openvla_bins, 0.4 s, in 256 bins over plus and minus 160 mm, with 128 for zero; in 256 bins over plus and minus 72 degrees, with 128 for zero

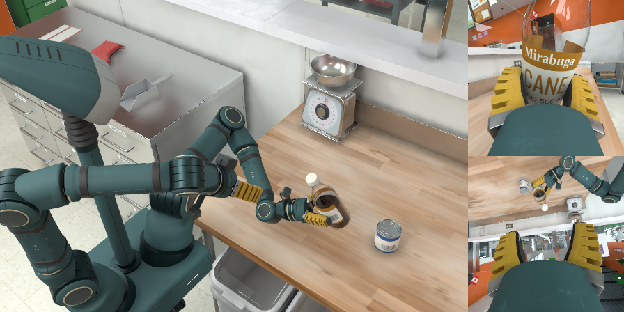R 13 64 1157, 53 13 84, -74 -40 54, 69. L 279 152 1514, 86 -12 -49, -20 81 -55, 62. Camera 1331, -7 -75 -66

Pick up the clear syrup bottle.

176 108 181 113 131 137 183 136 121 118 129 127 118 152
